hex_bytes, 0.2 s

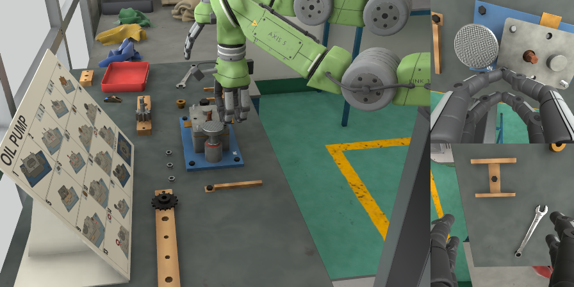R -18 494 1273, 0 100 0, -99 0 -13, 126, tips 18 -74 147, 18 74 146, -18 74 147, -18 -75 147. L 29 513 909, 0 100 0, -31 0 95, 0, tips 18 7 145, 18 -7 146, -18 -6 146, -18 5 147. Base. Camera 606, -1 54 84, 100 2 0

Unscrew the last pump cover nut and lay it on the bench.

80080080080080080000080080080080080080080080080080080080080E85080680580C37EFFF8007827AD8008B37778008AE77B80074E77D800800800
